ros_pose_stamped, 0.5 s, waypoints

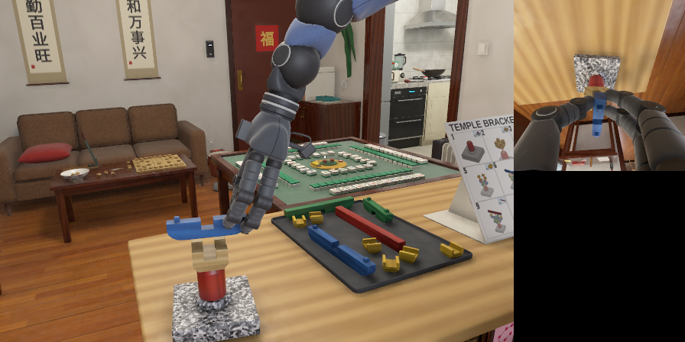R 566 463 185, -1 41 -91, -99 10 6, 14, tips 0 -19 176, 15 18 178, -15 18 178. Base. Camera -14 601 430, 92 -28 -27, -30 -95 -4
pose: {position: {x: 0.5664, y: 0.4633, z: 0.1847}, orientation: {x: -0.651, y: 0.729, z: 0.161, w: 0.136}}
gripper: {position: 0.0142}
thumb: {thumb_x: 0.0000, thumb_y: -0.0186, thumb_z: 0.1757}
index: {index_x: 0.0152, index_y: 0.0180, index_z: 0.1775}
middle: {middle_x: -0.0152, middle_y: 0.0182, middle_z: 0.1777}
base: {forward: 0.0000, left: 0.0000, turn_left: 0.000}

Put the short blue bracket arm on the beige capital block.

pose: {position: {x: 0.5677, y: 0.4625, z: 0.1754}, orientation: {x: -0.652, y: 0.729, z: 0.157, w: 0.135}}
gripper: {position: 0.0000}
thumb: {thumb_x: 0.0000, thumb_y: -0.0018, thumb_z: 0.1683}
index: {index_x: 0.0152, index_y: 0.0033, index_z: 0.1723}
middle: {middle_x: -0.0152, middle_y: 0.0043, middle_z: 0.1722}
